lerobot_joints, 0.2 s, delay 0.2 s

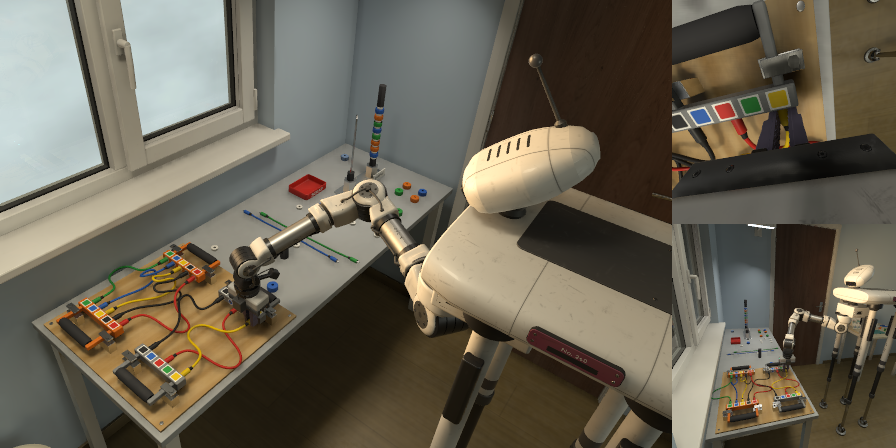R joints 35 101 -109 102 -84 72 156, 730 99 50, 0 -6 -100, -100 3 0, 12. Torso joints 580. Base. Camera 5 824 1155, 44 -67 -60, -81 -59 7
{"j1.pos": 34.7, "j2.pos": 101.3, "j3.pos": -109.5, "j4.pos": 102.2, "j5.pos": -84.1, "j6.pos": 72.2, "j7.pos": 156.2, "grip.pos": 11, "t1.pos": 579.8, "forward.pos": 0.0, "left.pos": 0.0, "turn_left.pos": 0.0}

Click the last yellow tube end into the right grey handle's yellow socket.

{"j1.pos": 34.6, "j2.pos": 101.3, "j3.pos": -109.5, "j4.pos": 102.1, "j5.pos": -84.1, "j6.pos": 72.2, "j7.pos": 156.3, "grip.pos": 25, "t1.pos": 579.8, "forward.pos": 0.0, "left.pos": 0.3, "turn_left.pos": 0.1}
